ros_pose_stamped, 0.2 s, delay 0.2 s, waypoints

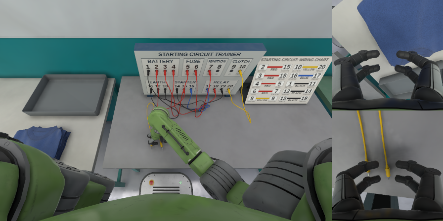R 336 33 845, -6 1 -100, 22 -98 -2, 32, tips 19 -24 132, 18 24 131, -18 24 130, -18 -24 131. L 247 643 978, 7 -3 -100, 44 90 0, 33, tips 18 25 131, 18 -24 131, -18 -24 131, -18 24 131. Base. Head 0 60. Camera 97 2 1596, 50 0 -87, 0 -100 0
right_pose: {position: {x: 0.3362, y: 0.0330, z: 0.8452}, orientation: {x: -0.993, y: -0.111, z: 0.030, w: 0.008}}
right_gripper: {position: 0.0321}
right_thumb: {thumb_x: 0.0186, thumb_y: -0.0244, thumb_z: 0.1317}
right_index: {index_x: 0.0184, index_y: 0.0237, index_z: 0.1305}
right_middle: {middle_x: -0.0184, middle_y: 0.0239, middle_z: 0.1304}
right_ring: {ring_x: -0.0184, ring_y: -0.0241, ring_z: 0.1305}
left_pose: {position: {x: 0.2467, y: 0.6432, z: 0.9775}, orientation: {x: 0.228, y: 0.973, z: -0.008, w: 0.036}}
left_gripper: {position: 0.0327}
left_thumb: {thumb_x: 0.0183, thumb_y: 0.0246, thumb_z: 0.1306}
left_index: {index_x: 0.0184, index_y: -0.0241, index_z: 0.1306}
left_middle: {middle_x: -0.0184, middle_y: -0.0245, middle_z: 0.1308}
left_ring: {ring_x: -0.0184, ring_y: 0.0243, ring_z: 0.1310}
base: {forward: 0.0000, left: 0.0000, turn_left: 0.000}
head: {pan: 0.001, tilt: 1.047}

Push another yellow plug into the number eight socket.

right_pose: {position: {x: 0.3385, y: 0.0332, z: 0.8503}, orientation: {x: -0.993, y: -0.111, z: 0.033, w: 0.001}}
right_gripper: {position: 0.0332}
right_thumb: {thumb_x: 0.0186, thumb_y: -0.0244, thumb_z: 0.1314}
right_index: {index_x: 0.0184, index_y: 0.0242, index_z: 0.1303}
right_middle: {middle_x: -0.0184, middle_y: 0.0241, middle_z: 0.1303}
right_ring: {ring_x: -0.0184, ring_y: -0.0244, ring_z: 0.1304}
left_pose: {position: {x: 0.2471, y: 0.6431, z: 0.9774}, orientation: {x: 0.228, y: 0.973, z: -0.009, w: 0.036}}
left_thumb: {thumb_x: 0.0183, thumb_y: 0.0250, thumb_z: 0.1306}
left_index: {index_x: 0.0184, index_y: -0.0242, index_z: 0.1305}
left_middle: {middle_x: -0.0184, middle_y: -0.0246, middle_z: 0.1307}
left_ring: {ring_x: -0.0184, ring_y: 0.0244, ring_z: 0.1309}
base: {forward: 0.0000, left: 0.0004, turn_left: 0.000}
head: {pan: 0.010, tilt: 1.040}
